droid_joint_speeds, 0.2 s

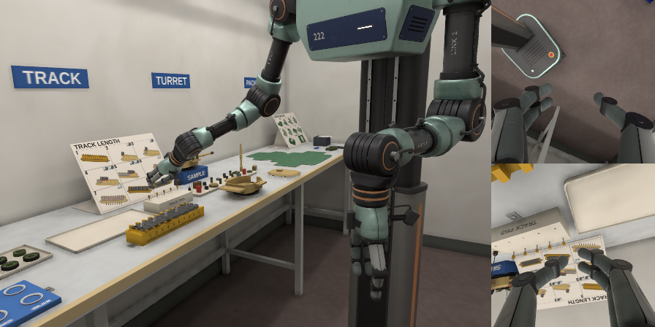R joints -11 30 79 -23 -60 13, 379 -618 128, 22 -73 -65, 98 17 13, 14, tips 0 -16 145, 12 15 147, -12 14 146. L joints -13 -1 101 -1 -91 -131, 334 234 103, -4 1 -100, 65 76 -2, 62, tips 0 40 146, 12 -39 147, -12 -39 147. Torso joints 945. Base. Camera 861 568 441, -59 -78 -20, -80 61 -3

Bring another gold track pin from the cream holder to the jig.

[0.23, 0.11, -0.37, 0.14, -0.06, 1.42, 0.89, 0.000, 0.000, 0.000, 0.000, 0.000, 0.000, 0.000, 0.000, 0.000, 0.00, 0.00, 0.00, 0.00, 0.00, 0.00, 0.51, 0.000, 0.000, 0.000, 0.000, 0.000, 0.000, 0.000, 0.000, 0.000, 0.000, 0.000, 0.000, 0.00]
